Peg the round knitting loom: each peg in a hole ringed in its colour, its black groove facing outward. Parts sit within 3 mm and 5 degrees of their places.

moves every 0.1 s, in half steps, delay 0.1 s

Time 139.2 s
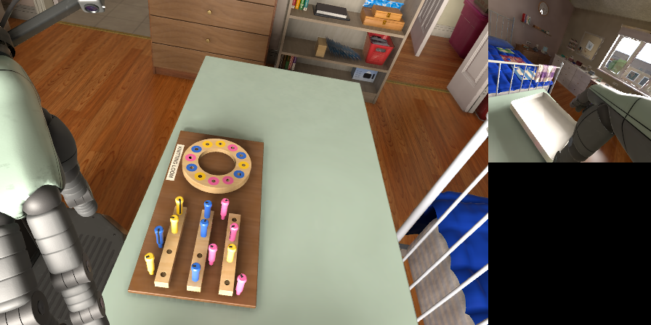C544 R470564287526596489534480408115t519487648i527625649m505626650r484626645e398572368

hold
Rm500498500
Ri497500500m500477498r500488501
Ri495500500m501448482r500451492
Ri493500499m502436455r502430465
Rm502454450r503441438
Rm502481465r504473445
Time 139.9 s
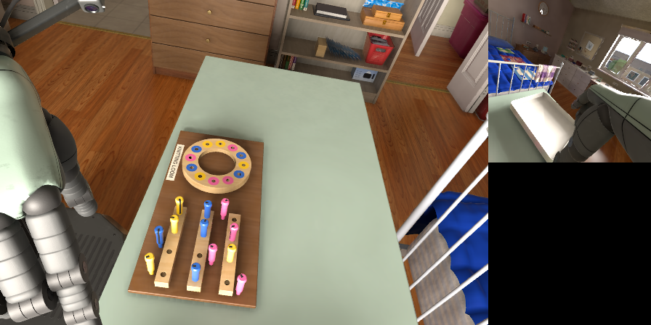C544 R470564287526596489534480408083t519487647i520622650m507557609r486553610e398572368

hold
Rm500498492r500500491
Ri500501500m500499494
R503504508499500503500t500503501i500497500m500500496
R506508517498500511500t500507501i500494500
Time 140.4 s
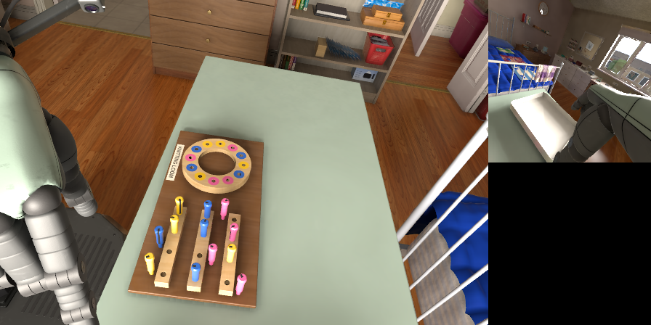C544 R470564287525596489534480408079t520488648i520620650m508552590r487548580e398572368

R514518536497498517500t500510501i500491500
R524528556496496519500t500511500i500490500
R528538568495496522500t500510500i500490500
R528542572495498525500t500510500i500490500
R528548575495498525500t500510500i500490500
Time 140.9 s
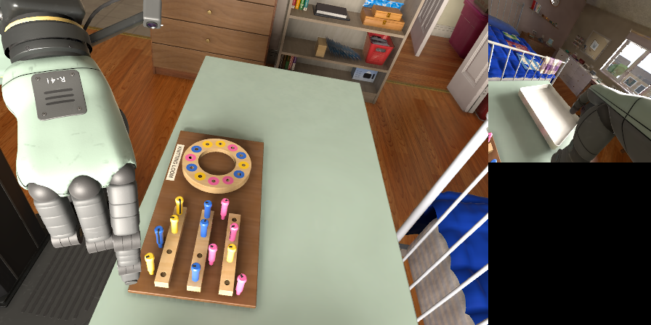C544 R475572300509598485539483409058t520502649i520606650m508553590r487548580e398573372

R528552575494496523500t500511500i500489500
R528556575494496523500t500511500i500489500
R529558574494496523500t500510500i500489500
R529562574495494522500t500510500i500489500
R529566577495494522500t500510500i500490500
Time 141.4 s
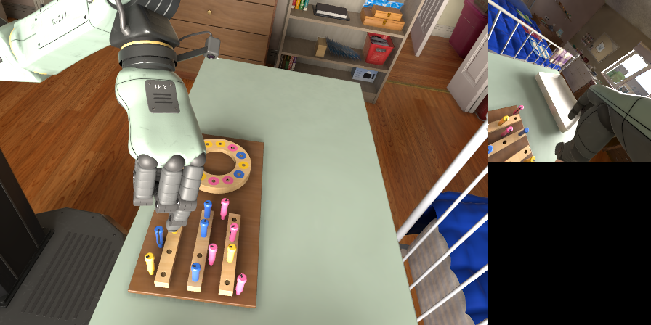C544 R482589323485596477546487412031t520520649i520587650m508553590r487548580e397573378

R529568577494496523500t500510500i500495500
R529570574494496523500t500505500i500499500
R529570574494496523500t500508498i501488497m500500498r500500499
R528570575494494523500t500500499i500498500m500500499r499500500
R525564567493494522500t500502500m500500501r500500501
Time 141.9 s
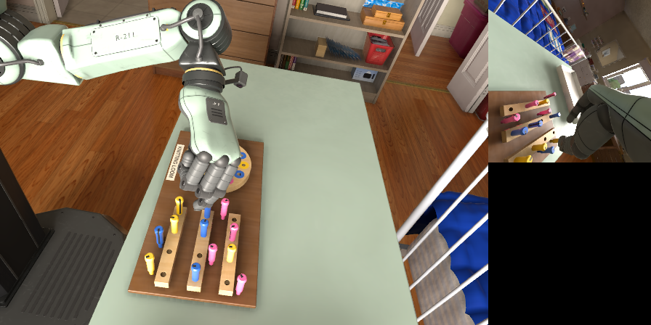C544 R489606342466589470551490415014t520531648i521576649m508553589r487548579e404572380

R521556553493494522500t500506499i500496499m500500501r500500499
R514544536493496519500t502521495i503481494m500500497r500500497
R506530517495496515500t500499501i500502501m499500500r500501500
R503514505497496509500t499494502m500500501r500500501
Ri498513503r500500502
